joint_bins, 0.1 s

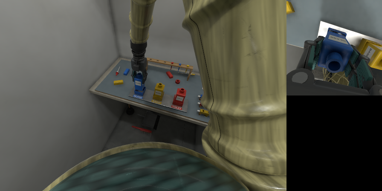R joints 148 -12 3 112 15 -36 29, 679 -119 157, 0 0 -100, -54 -84 0, 55. Torso joints 659. Camera 126 -17 643, 63 -15 -76, -22 -97 0

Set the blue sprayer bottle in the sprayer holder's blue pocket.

126 128 128 128 128 130 128 104 128
